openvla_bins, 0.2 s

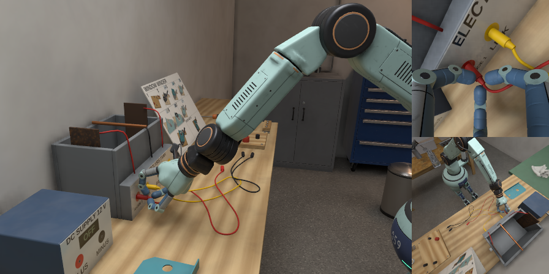R -148 158 859, -69 56 46, 69 71 15, 15, tips 0 -16 133, 13 8 132, -13 7 132. Camera 470, 1 -95 -31

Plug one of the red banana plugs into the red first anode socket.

128 128 128 128 128 128 29 128 129 127 128 128 128 128 128 128
